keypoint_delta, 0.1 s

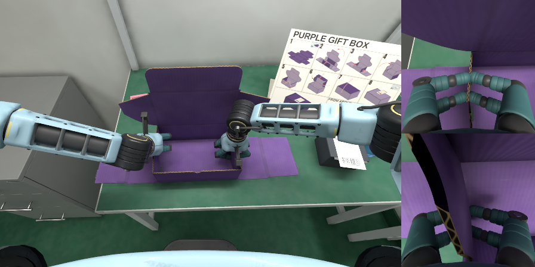R 106 622 313, 0 100 1, -100 0 -2, 0, tips 19 -6 109, 19 8 109, -19 7 106, -19 -7 106. L -151 562 334, 0 80 60, 100 -1 1, 0, tips 18 8 109, 19 -4 107, -19 -7 108, -19 7 108. Base. Head 0 57. Camera 641, 0 84 54, 100 0 0

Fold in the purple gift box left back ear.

R509506500506500499497500499t500504496i500492494m500495499r500505499 L508503503497501497497501497t500497500i500503497m500508493r500493493 B500500501
